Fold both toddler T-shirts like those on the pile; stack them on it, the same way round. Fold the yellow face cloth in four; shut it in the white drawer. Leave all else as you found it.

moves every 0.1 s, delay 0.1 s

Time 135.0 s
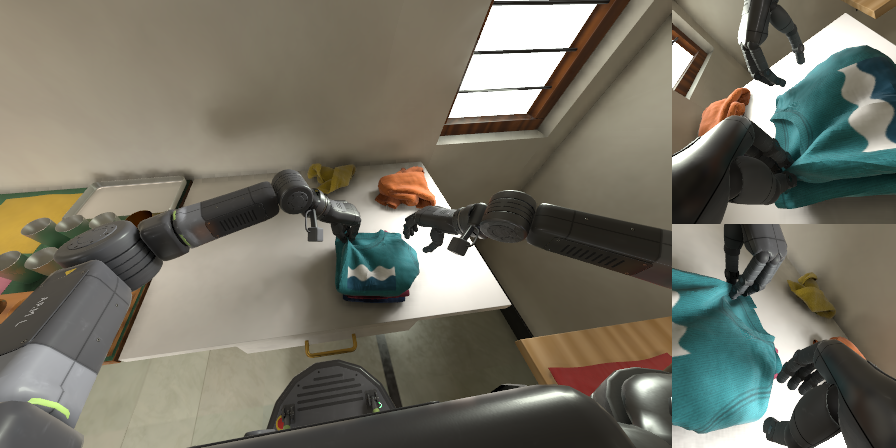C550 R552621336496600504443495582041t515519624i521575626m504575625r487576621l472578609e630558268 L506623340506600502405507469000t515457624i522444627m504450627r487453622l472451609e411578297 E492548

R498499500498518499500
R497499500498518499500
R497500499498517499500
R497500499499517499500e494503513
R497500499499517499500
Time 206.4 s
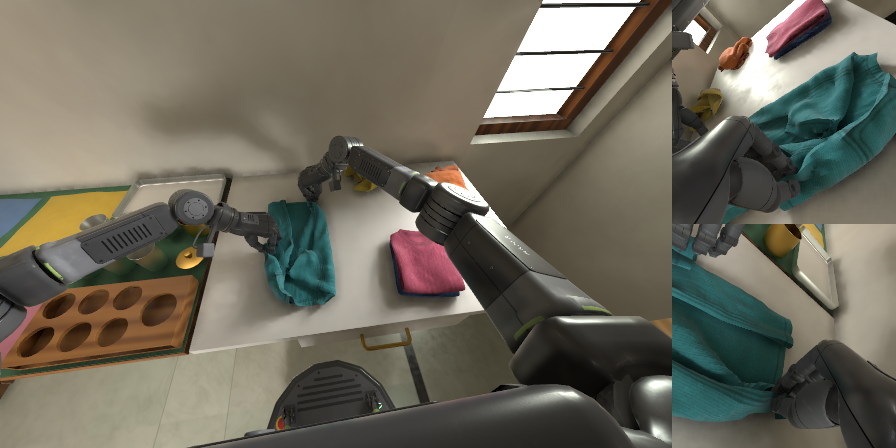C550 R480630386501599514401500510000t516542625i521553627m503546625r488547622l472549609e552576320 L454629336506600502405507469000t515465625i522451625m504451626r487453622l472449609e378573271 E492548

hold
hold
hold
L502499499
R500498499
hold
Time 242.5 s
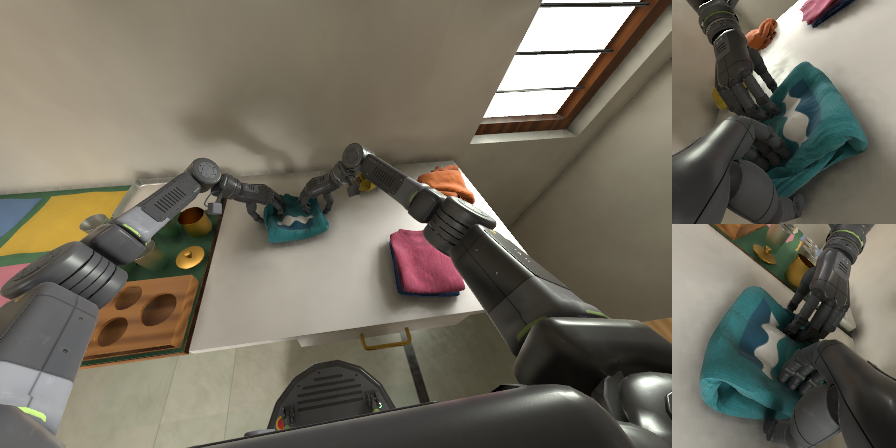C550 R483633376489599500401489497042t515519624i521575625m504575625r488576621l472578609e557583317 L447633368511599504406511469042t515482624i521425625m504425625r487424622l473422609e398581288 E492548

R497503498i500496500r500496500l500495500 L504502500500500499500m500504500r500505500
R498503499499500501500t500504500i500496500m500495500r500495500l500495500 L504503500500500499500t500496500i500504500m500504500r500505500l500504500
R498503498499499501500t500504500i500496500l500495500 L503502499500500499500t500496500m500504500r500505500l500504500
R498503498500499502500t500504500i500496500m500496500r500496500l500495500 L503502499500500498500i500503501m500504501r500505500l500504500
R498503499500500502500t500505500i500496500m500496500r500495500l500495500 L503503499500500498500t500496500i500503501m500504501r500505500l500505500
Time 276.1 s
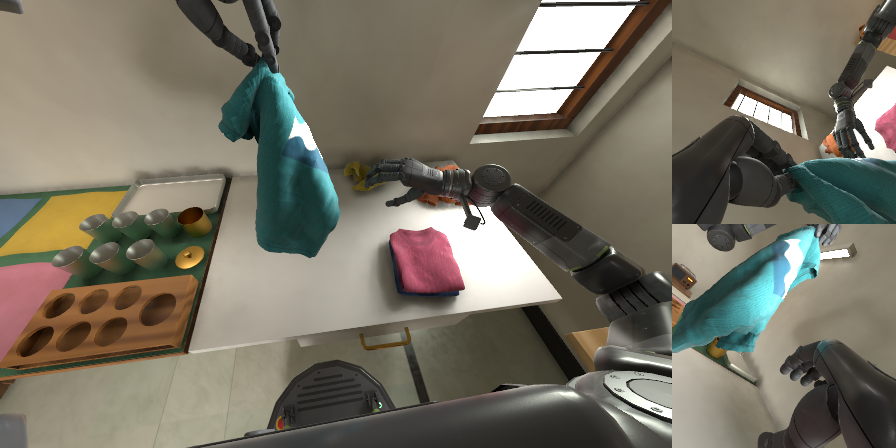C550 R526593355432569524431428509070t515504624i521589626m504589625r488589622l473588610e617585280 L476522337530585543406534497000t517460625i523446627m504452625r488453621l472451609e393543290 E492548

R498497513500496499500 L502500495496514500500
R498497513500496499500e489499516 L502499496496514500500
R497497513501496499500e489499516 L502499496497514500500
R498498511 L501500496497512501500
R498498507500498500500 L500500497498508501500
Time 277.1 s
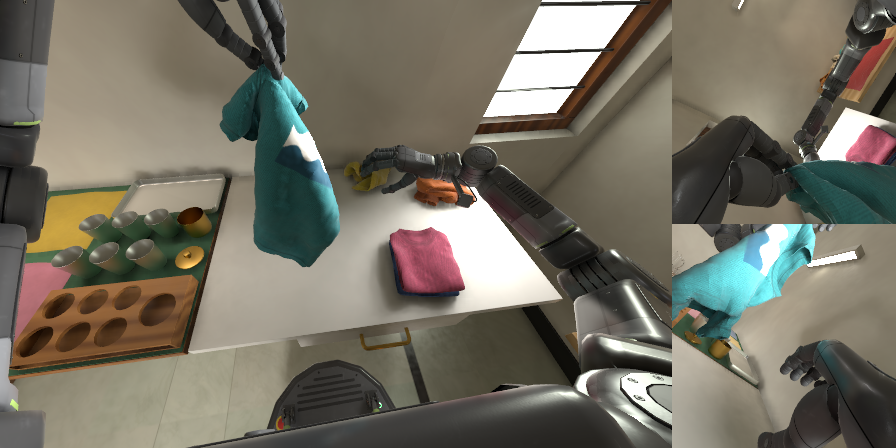C550 R524593363431569520430429502070t515504624i521589626m504589625r488589622l473588610e611586289 L478523334540588525409534522000t517460625i523446627m504452625r488453621l472451609e399544295 E492548

hold
R500499499
hold
hold
R500498499
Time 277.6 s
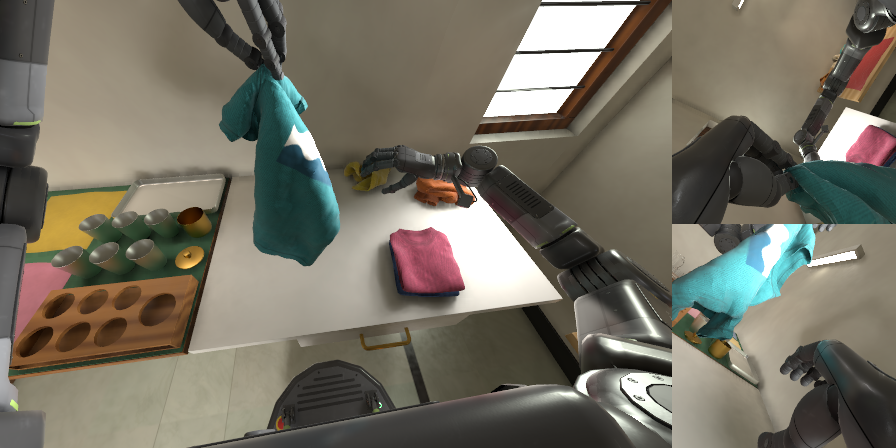C550 R524593363431569520430429503070t515504624i521589626m504589625r488589622l473588610e611586289 L478523334539588525409534522000t517460625i523446627m504452625r488453621l472451609e399544295 E492548

hold
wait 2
R498499498497501500500t500495500i500506500m500505500r500506500l500507498
R496500498494503501500t500490500i500510500m500510500r500511500l500510496
R494500497490504503500l499510496
R492501497486505504500l499507497
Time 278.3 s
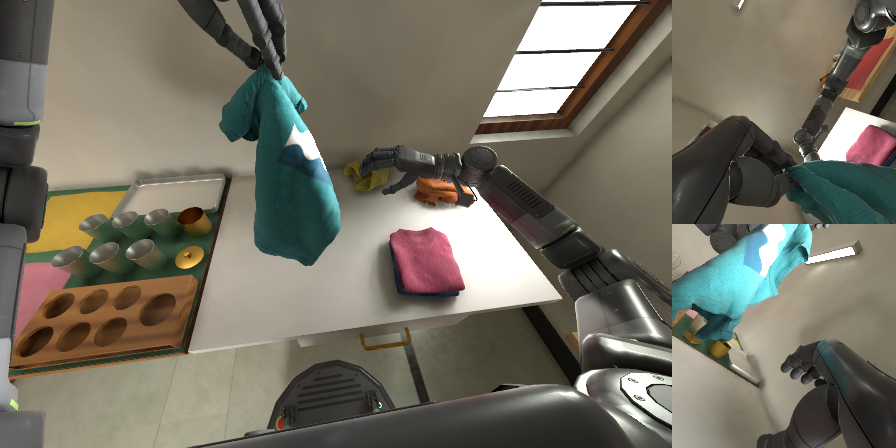C550 R524593363431570517430429508084t515497624i521596626m504596625r487597622l473593608e611586288 L478523334539588525409534522000t517460625i523446627m504452625r488453621l472451609e399544295 E492548

R491501497485506504500l499505498
R491501497484507503500
R492501496485507503500
R492500497485507504500
R492501496485507504500e504494499
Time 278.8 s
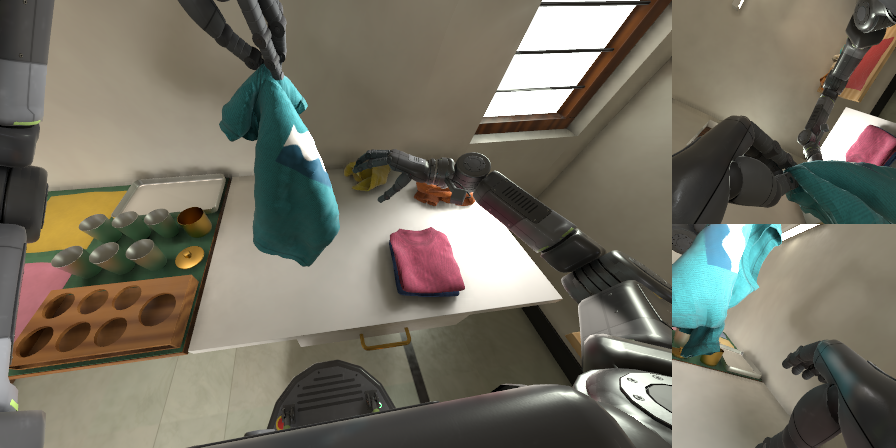C550 R520594361427568507437430534090t515494624i521599626m504599625r487600622l472599605e612585288 L478523334539588525409534522000t517460625i523446627m504452625r488453621l472451609e399544295 E492548

R492501497484507504500
R492501496485506503500
R492501496485506504500 L499499499
R493501496485507504500
R493502496485507504500
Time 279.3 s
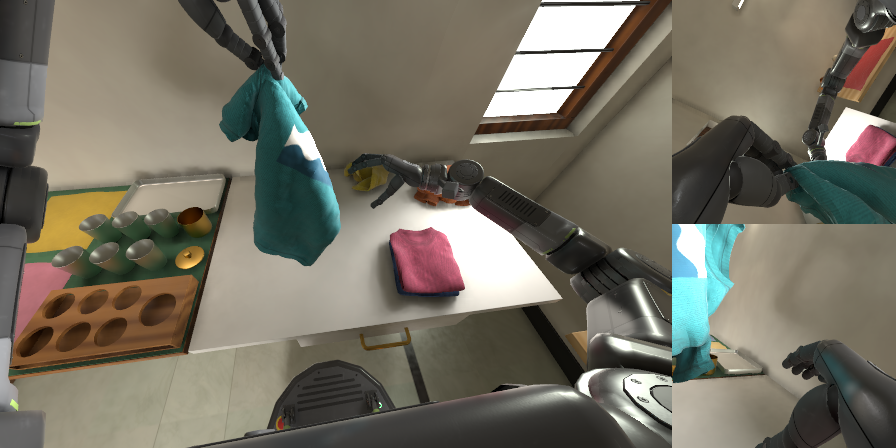C550 R516595360423564497447439559090t515494624i521599626m504599625r488600622l472600605e614583287 L478523334539588525409534522000t517460625i523446627m504452625r488453621l472451609e399544295 E492548

R493502496486507505500
R493502496486508506500
R493502496486508507500
R493502496487508507500
R493503495487508507500
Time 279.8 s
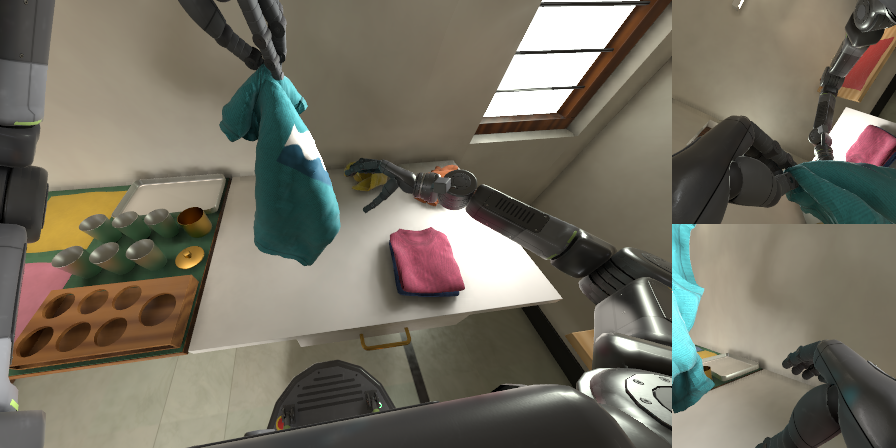C550 R512596358416554492462452579090t515494624i521599626m504599625r488600622l472600605e615581286 L478523334539588525409534522000t517460625i523446627m504452625r488453621l472451609e399544295 E492548

R493503495486508506500
R493502495486508506500
R493502495487508506500
R493503495487508507500
R494503495486508507500
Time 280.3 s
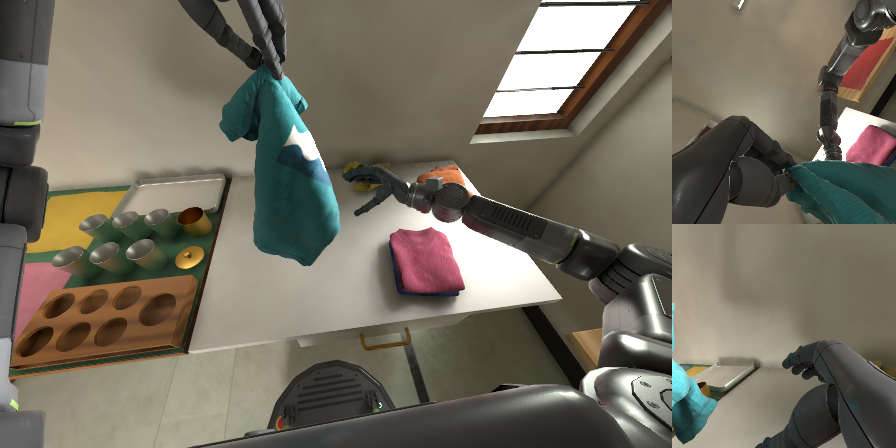C550 R509597356410543493478469593090t515494624i521599626m504599625r488600622l472600605e616577287 L478523334539588525409534522000t517460625i523446627m504452625r488453621l472451609e399544295 E492548

R494503494486508506500
R494502494487508506500
R494502496489507505500
R496502497492505504500
hold
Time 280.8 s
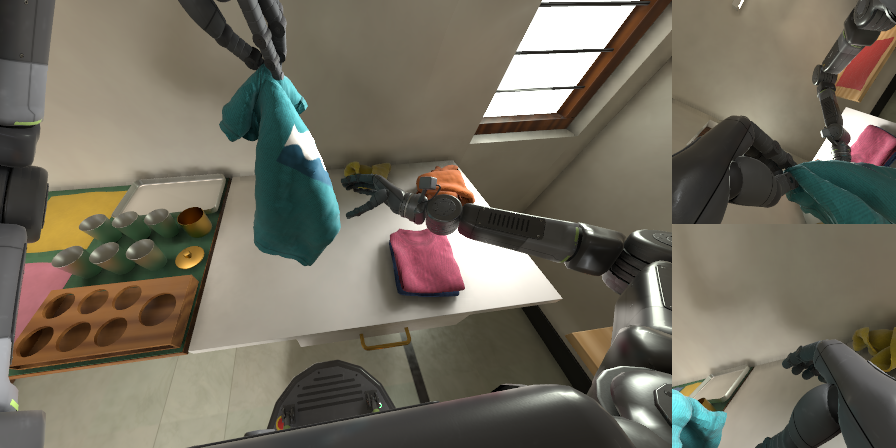C550 R506599355405532497493489599090t515494624i521599626m504599625r488600622l472600605e617571290 L478523334539588525409534522000t517460625i523446627m504452625r488453621l472451609e400544295 E492548

R499499498
R499499498500500500500
hold
R499499499
R498500496
R495501491500499502500
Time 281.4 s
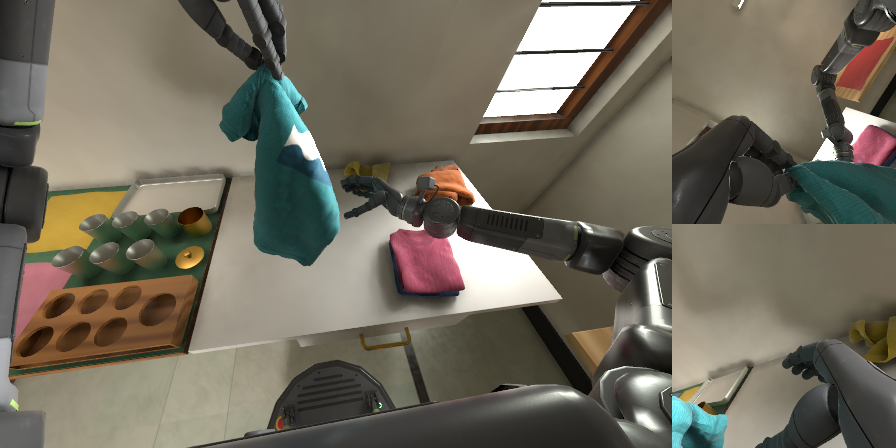C550 R506599354405530498495491599090t515494624i521599626m504599625r488600622l472600605e616571290 L478523334539588525409534522000t517460625i523446627m504452625r488453621l472451609e400544295 E492548

R490504485499499504500
R484506480498499505500
R479505479499498506500
R477504481499498506500
R476502484499499506500
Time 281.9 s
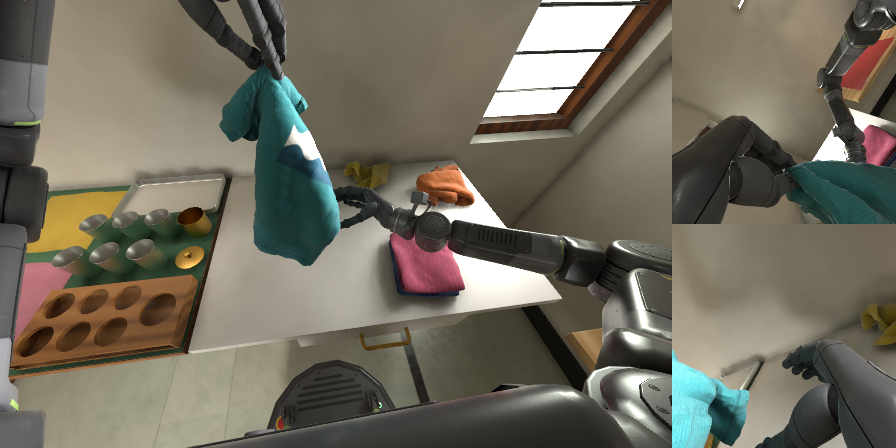C550 R498602346403522495493493599090t515494624i521599626m504599625r488600622l472600605e614580289 L478523334539588525409534522000t517460625i523446627m504452625r488453621l472451609e400544295 E492548

R474500486499499505500
R472498487499499504500
R471497489499499503500
R473496491499499503500
R478497494499499502500
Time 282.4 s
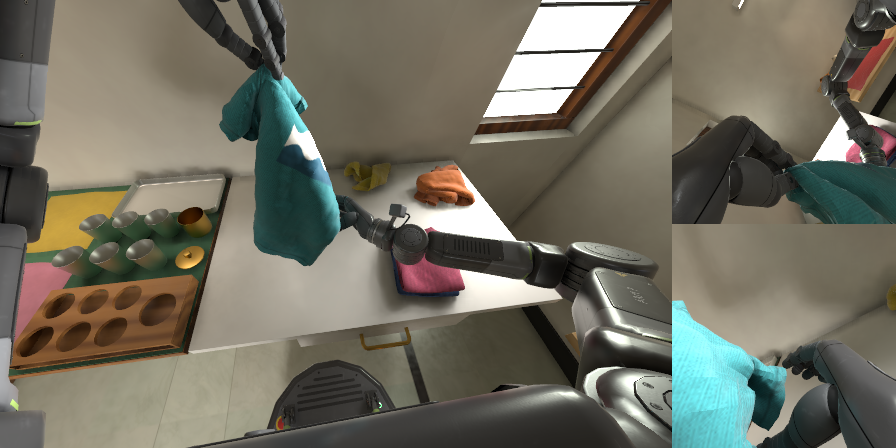C550 R484601340401515493492494599090t515494624i521599626m504599625r488600622l472600605e606585294 L478523334539588525409534522000t517460625i523446627m504452625r488453621l472451609e400544295 E492548

R486497496
R493498498
hold
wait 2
Rt500505500i500496500m500495500r500496500l500496502
R500498498
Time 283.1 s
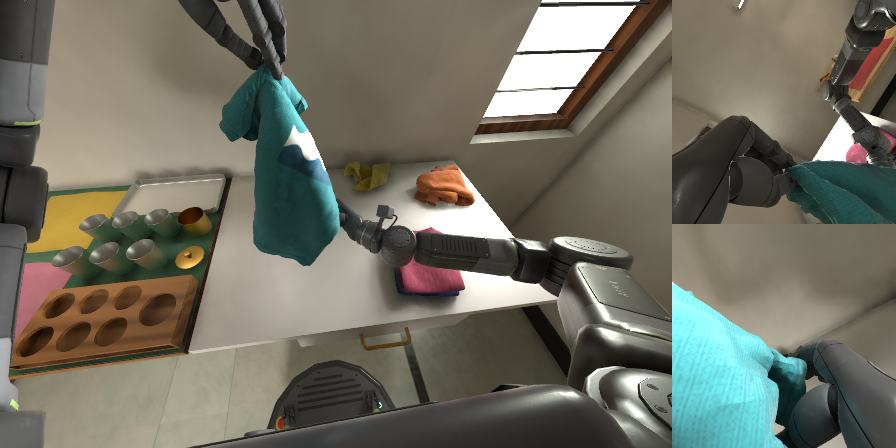C550 R481601339401514492491495599090t515494624i521599626m504599625r488600622l472599605e604586297 L478523334539588525409534522000t517460625i523446627m504452625r488453621l472451609e400544295 E492548

Rt500505500i500496500m500495500r500496500l500496502
Rt500505500i500496500m500495500r500496500l500496502
R500499499t500505500i500496500m500495500r500496500l500496502
Rt500505500i500496500m500495500r500496500l500496502
Rt500505500i500496500m500495500r500496500l500496501
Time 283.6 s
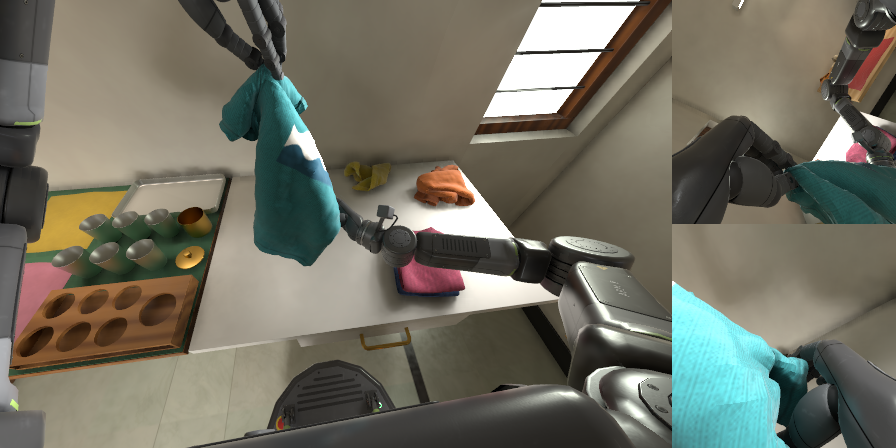C550 R481600339401514492491495599074t515503624i521591626m504591625r488593622l472593608e604586297 L478523334539588525409534522000t517460625i523446627m504452625r488453621l472451609e400544295 E492548

Rt500505500i500496500m500495500r500496500l500495501
Rt500505500i500496500m500495500r500496500l500494500
Rt500504500i500496500m500495500r500495500l500494500
Rt500504500i500496500m500495500r500495500l500495500
Rt500504500i500496500m500495500r500495500l500494500
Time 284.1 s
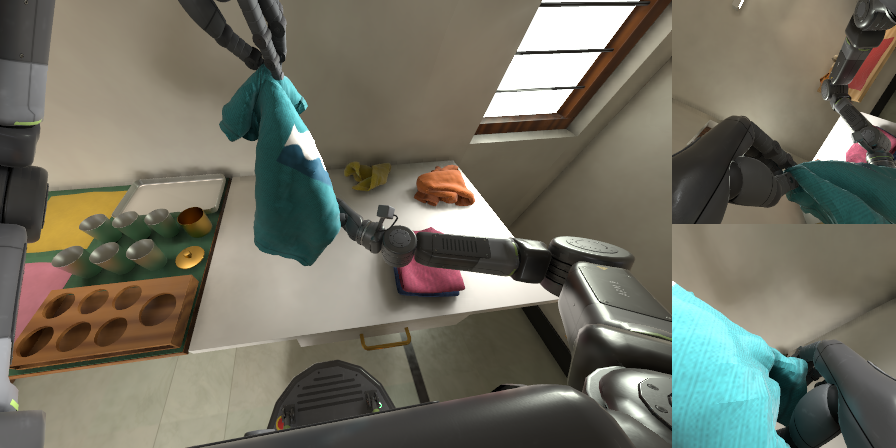C550 R481600339401514492491495599060t515509624i521586626m504583625r488587622l472584609e604586297 L478523334539588525409534522000t517460625i523446627m504452625r488453621l472451609e400544295 E492548

Rt500504500i500496500m500495500r500495500l500494500
Rt500504500i500495500m500495500r500495500l500495500
Rt500504500i500495500m500495500r500495500l500495500
Rt500504500i500495500m500495500r500495500l500494500
Rt500504500i500495500m500495500r500495500
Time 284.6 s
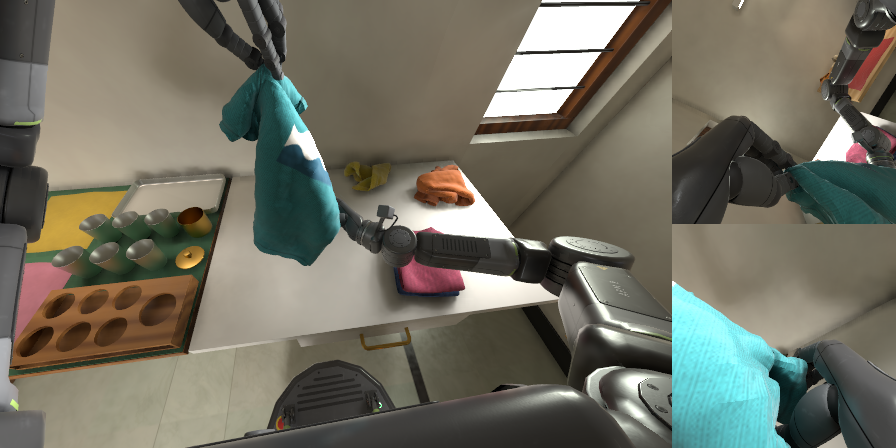C550 R481600339401514492491495599047t515515624i521579626m504576625r488579622l472575609e604586297 L478523334539588525409534522000t517460625i523446627m504452625r488453621l472451609e400544295 E492548

Rt500504500i500494500m500495500r500495500l500495500
Rt500504500i500494500m500495500r500495500l500495500
Rt500504500i500494500m500495500r500495500l500495500
Rt500504500i500494500m500495500r500495500l500495500
Rt500505500i500494500m500495500r500495500l501495500
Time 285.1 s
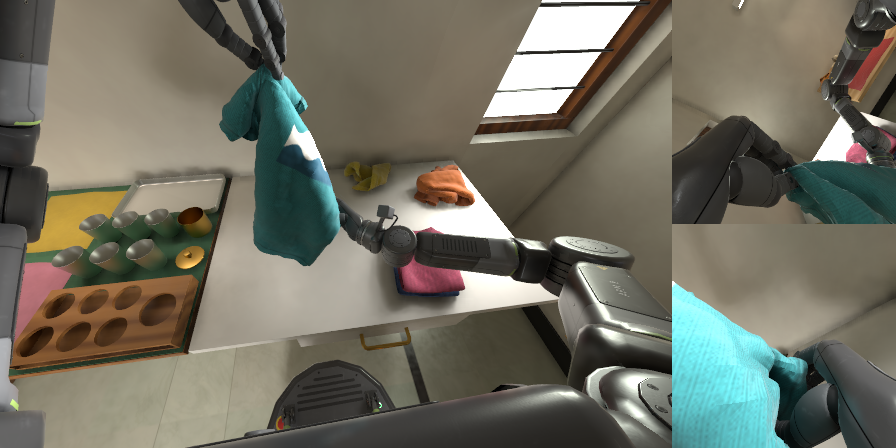C550 R481600339401514492491495599034t515521624i521570626m504568625r488572622l472567609e604586297 L478523334539588525409534522000t517460625i523446627m504452625r488453621l472451609e400544295 E492548

Rt500505500i500494500m500495500r500494500l501495500
Rt500505500i500494500m500495500r500494500l500495500
Rt500505500i500494500m500495500r500494500l500495500
Rt500505500i500494500m500495500r500494500l500495500
Rt500505500i500494500m500495500r500494500l500495500
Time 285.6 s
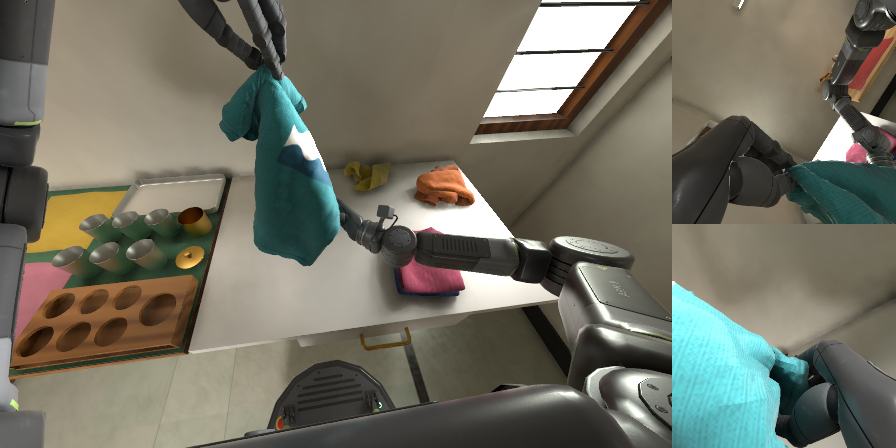C550 R481600339401514492491495599019t515527625i521561626m504561625r488563622l472560609e604586297 L478523334539588525409534522000t517460625i523446627m504452625r488453621l472451609e400544295 E492548

Rt500505500i500494500m500495500r500494500l500495500
Rt500505500i500493500m500495500r500494500l500495500
Rt500505500i500493500m500495500r500494500l500495500
Rt500506500i500493499m500495500r500494500l500495500
Rt500506500i500494498m500495500r500494500l500496500
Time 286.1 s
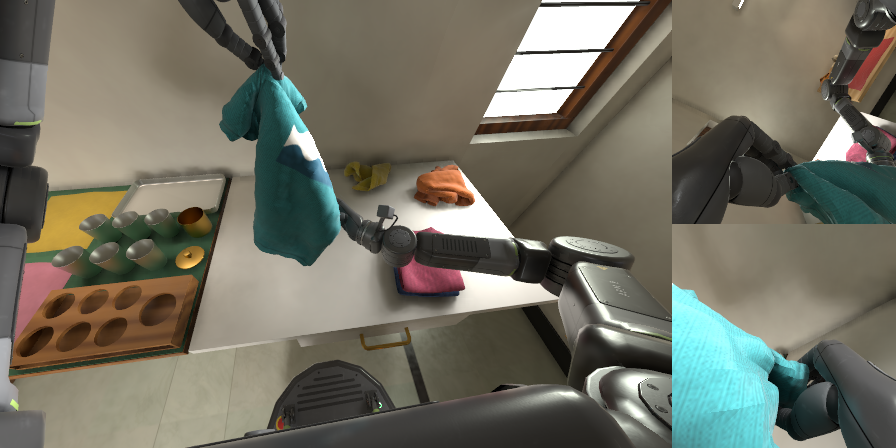C550 R481600339401514492491495599003t515535625i521552626m504553626r488554622l472552609e604586297 L478523334539588525409534522000t517460625i523446627m504452625r488453621l472451609e400544295 E492548

Rt500506500m500495500r500494499
Rt500508499m500495499
Rt501513496i499493498m500496498
Rt503530487i498483493m501492495r500499500
Rt506543476i496475487m501487492
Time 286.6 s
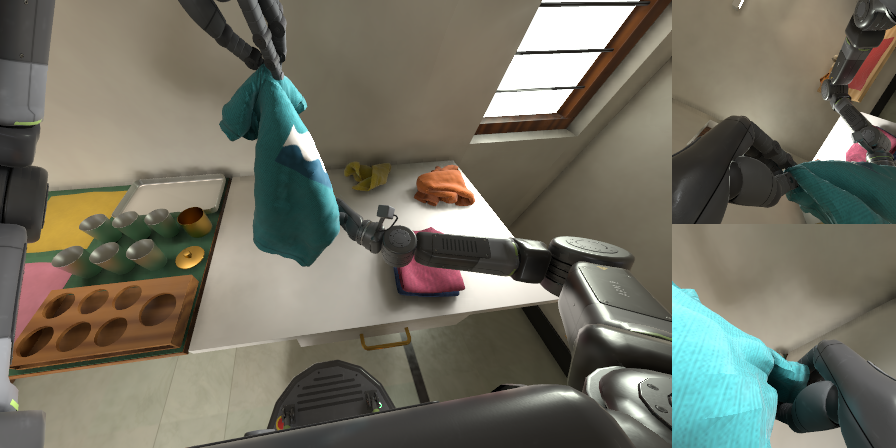C550 R481600339401514492491495599000t515536626i522551626m504550626r488547621l472549609e604586297 L478523334539588525409534522000t517460625i523446627m504452625r488453621l472451609e400544295 E492548

Rt507546472i497473485m501486492
hold
hold
R499499498
hold
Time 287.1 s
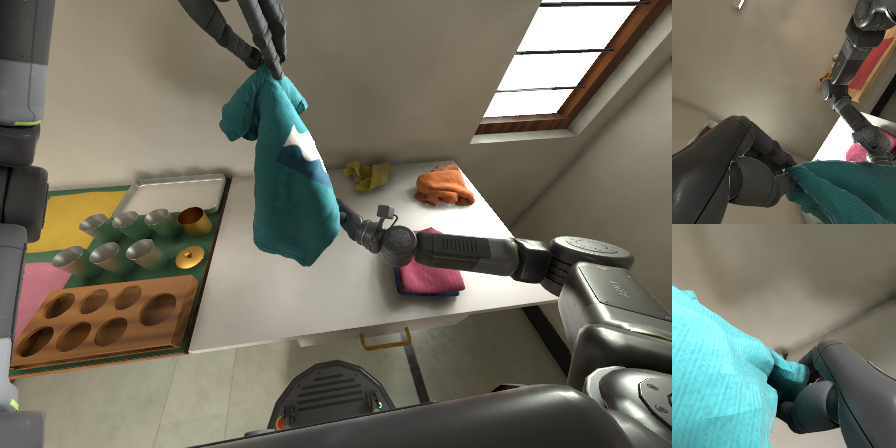C550 R481600339401514492491495599000t515537625i522551626m504550626r488547621l472549609e604586297 L478523334539588525409534522000t517460625i523446627m504452625r488453621l472451609e400544295 E492548

hold
R500498498
hold
R500498498
R500499498
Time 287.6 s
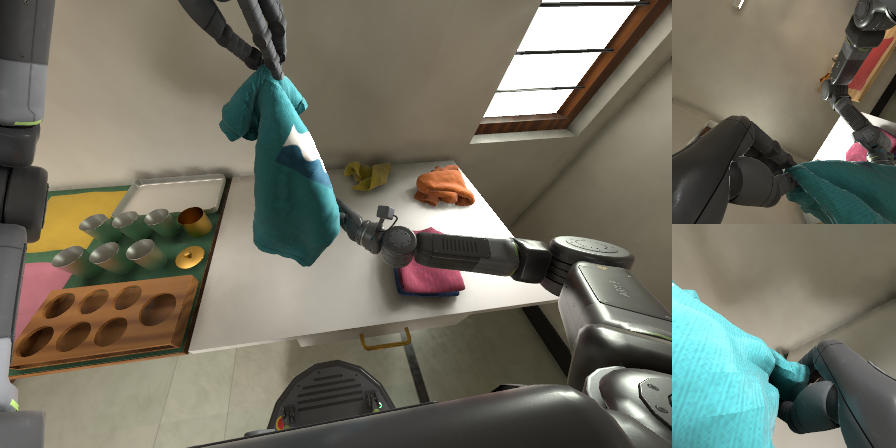C550 R481600339401514492491495599000t515537625i522551626m504550626r488547621l472549609e604585297 L478523334539588525409534522000t517460625i523446627m504452625r488453621l472451609e400544295 E492548

hold
R499499498
hold
R499498498
R500499498t507546473
R500499498
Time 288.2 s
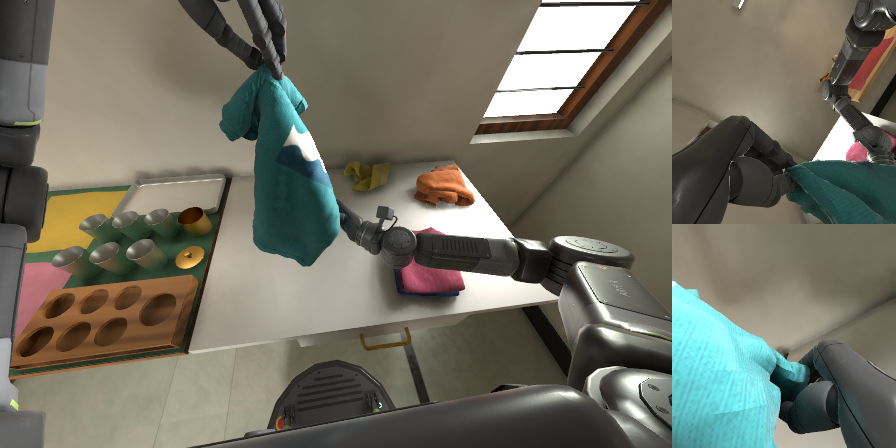C550 R480600338401514492491495599000t515537625i522551626m504550626r488547621l472549609e604585297 L478523334539588525409534522000t517460625i523446627m504452625r488453621l472451609e400544295 E492548

R500499498
hold
R500499498
R499499498
hold
hold
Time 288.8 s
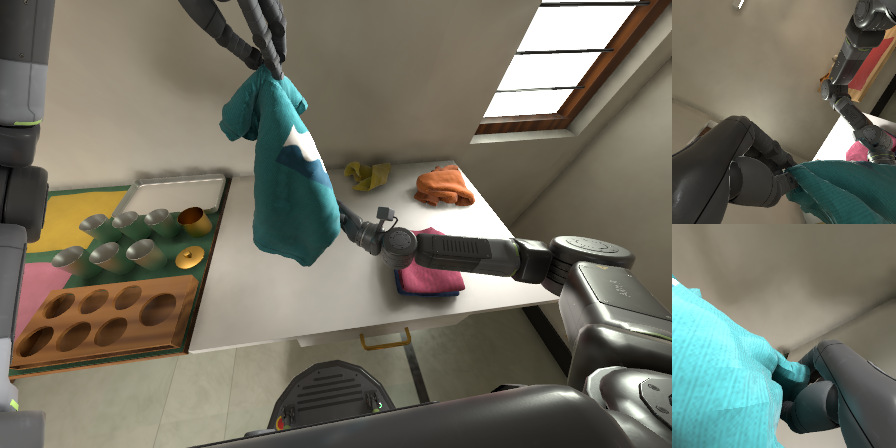C550 R480600337401514492491495599000t515537625i522551626m504551626r488547621l472549609e604585297 L478523334539588525409534522000t517460625i523446627m504452625r488453621l472451609e400544295 E492548

hold
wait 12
R508495503502499498500 L497499501501498500500
R516491508504498494500 L493499504502495500500e490498493
R525485513506497490500 L489499507502490499500e487499491
R531481516508497486500e520447502 L486499508503487498500
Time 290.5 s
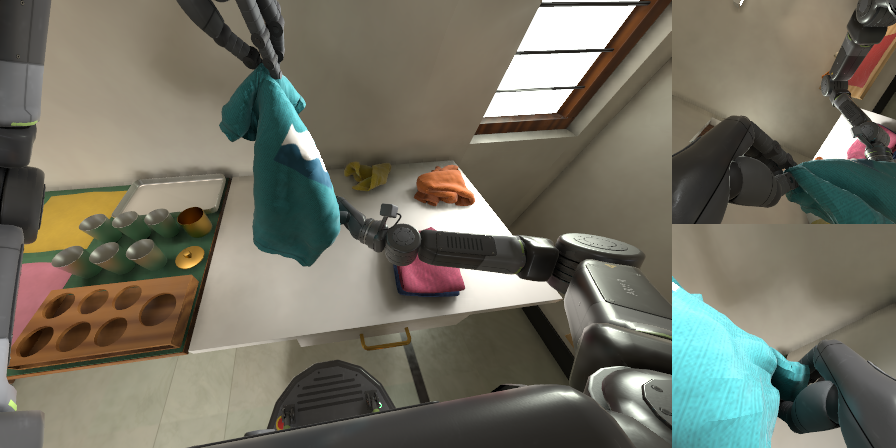C550 R484598340402519491489492599000t515537625i522551626m504551626r488547621l472549609e608578297 L476523336538588529408534518000t517460625i523446627m504452625r488453621l472451609e397543293 E492548

R533479518509496485500e519440501 L485499510504486498500
R531479518509496485500e514440500 L485500511504486498500
R527476518510496485500e507442499 L486498510504487498500
R523476517510497485500 L485499509503487498500
R520475515511498485500 L485499509503488499500
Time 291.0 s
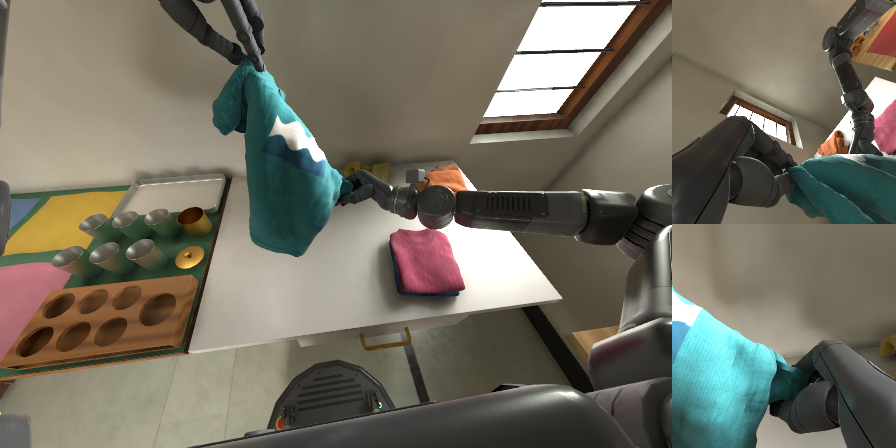C550 R500589349411545490480480596000t515538625i522551626m504551626r488547621l472549609e614549296 L469523342533585542407537499000t517460625i523446627m504452625r488453621l472451609e390545288 E492548

R518474514512498486500 L485499510503489500500
R517473513513499486500 L486499509502490500500
R515473513513499487500 L486499509502490500500
R514472513513499487500 L486499509502490500500
R512473512512499487500 L486500509503490499500
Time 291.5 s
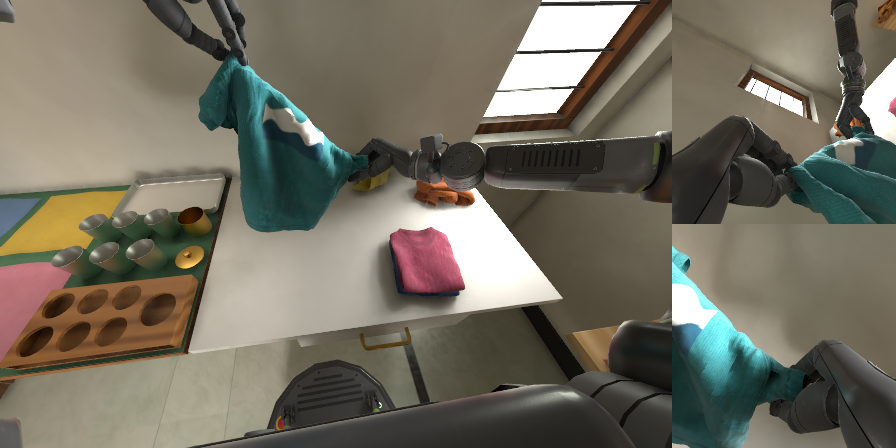C550 R509578357424565500471467590000t515538625i522551626m504551626r488547621l472549609e613529292 L461522348525583551409538482000t517460625i523446627m504452625r488453621l472451609e386545285 E492548

R511472511512499486500 L487500509503490499500e492500492
R509472510512499487500 L487500509502491500500e493499493
R507476508511499489500 L489499507502492500500e495496494
R505482507508499492500 L492499506502494500500e497500497
R504484506507499493500 L494499504502495500500e497500497
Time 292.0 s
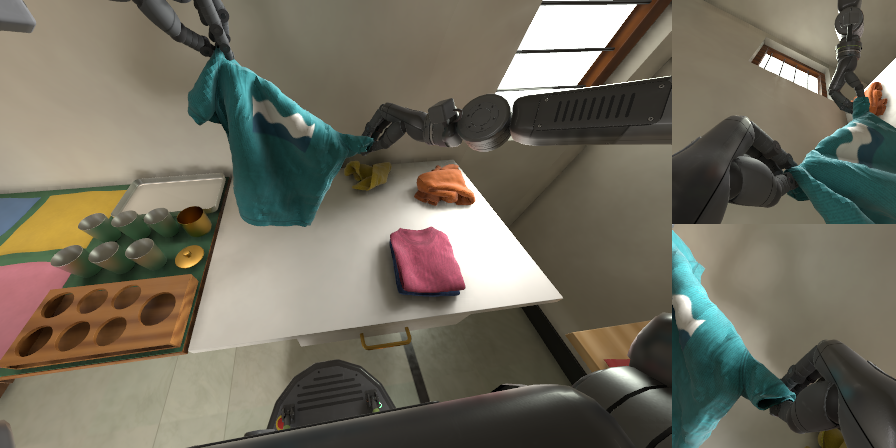C550 R515566363439578513462457582000t515538625i522551626m504551626r488547621l472549609e609513288 L455523353517580557413540470000t516460625i523446627m504452625r488453621l472451609e383545282 E492548

R503488505506499493500 L494501504501495500500
R502486503506499494500e500494498 L494498504501495500500
R502487503506500495500e505503499 L495499503501495500500
R503487505507501495500 L496499503501496500500
R504485508509502494500 L496499504501496500500
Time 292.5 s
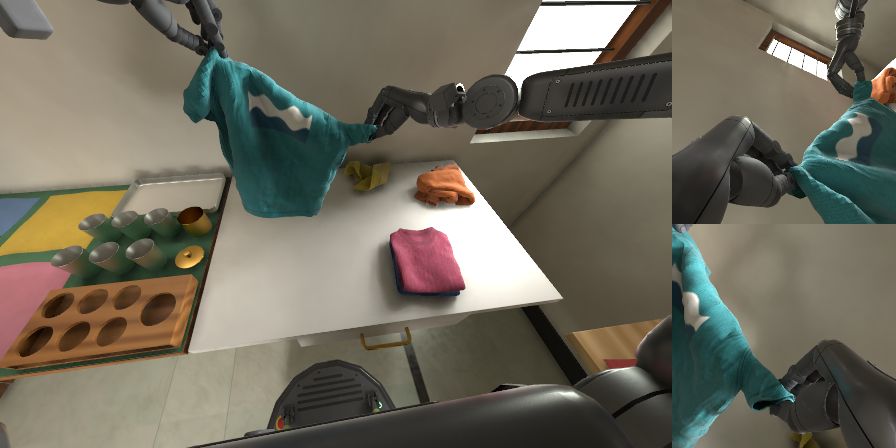C550 R516561365446582518456454577000t515538625i522551626m504551626r488547621l472549609e608510287 L452523355512579560416540464000t516460625i523446627m504452625r488453621l472451609e382545281 E492548

R505482510511503493500 L494500506501495500500
R505476512513503492500 L492500508502492500500
R505473511514502491500e505507500 L491499509503490501500
R503472510515502491500e505510502 L490499510504489501500
R504472510516502490500e504511504 L490500511503489501500
